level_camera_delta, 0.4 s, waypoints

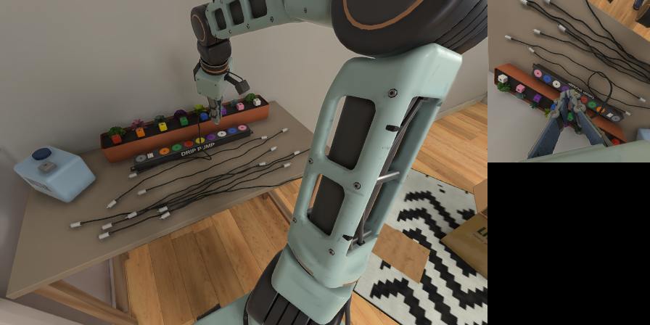R -84 376 572, -9 95 31, -32 27 -91, 5. Base. Camera 1348, 0 71 70, 100 0 0

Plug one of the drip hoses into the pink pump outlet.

R443551468499531531495 B500500500
